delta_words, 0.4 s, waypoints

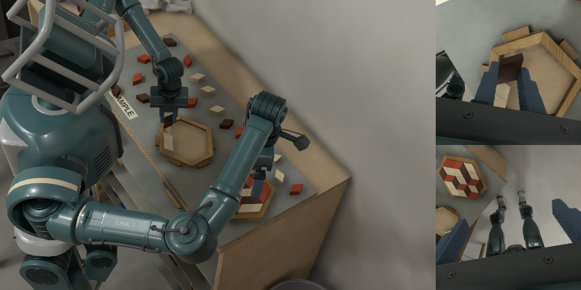R 179 1131 853, 0 100 0, -3 0 -100, 110. L -32 1453 1279, -1 100 1, 100 1 5, 26. Base. Camera 1527, 6 77 63, 100 -8 0

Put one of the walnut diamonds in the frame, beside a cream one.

R right 0 L right 5 down 2 near 2 ccw 1 close 5 B500500500
